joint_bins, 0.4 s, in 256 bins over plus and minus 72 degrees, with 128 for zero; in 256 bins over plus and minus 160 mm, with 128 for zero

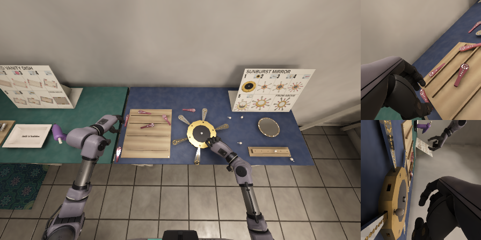R joints -25 15 121 71 -34 -116, 418 -202 66, 86 2 -51, 15 95 29, 12, tips 15 27 108, 23 66 109, 5 44 74, -11 40 66, -27 38 59. L joints -6 33 121 33 -65 2, 472 351 134, 14 -3 -99, -96 26 -14, 34, tips 15 -22 125, 23 -72 125, 5 -71 125, -11 -40 66, -27 -38 59. Torso joints 634. Base. Head 0 66. Camera 220 0 786, 41 0 -91, 0 -100 0

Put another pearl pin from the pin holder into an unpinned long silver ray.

125 128 134 105 131 153 28 128 129 128 128 126 128 128 128 128 128 128 128 128 128 128 128 128 128 128 128 128 92 128 128 128 128 128 128 128 128 128 128 128 128 128 128 128 128 128 128 128 128 128
